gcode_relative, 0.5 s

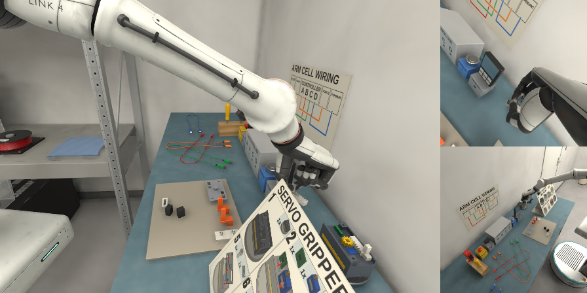R 744 291 168, 2 3 -100, 84 54 3, 0, tips 24 53 154, 27 79 157, 9 65 89, -15 61 79, -31 59 72. Base. Camera 581 -190 518, -7 90 -44, 100 9 4

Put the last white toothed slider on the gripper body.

G91 G1 X77.9 Y-28.3 Z-32.5 A0.3 B-0.3 C-18.8 S0.0
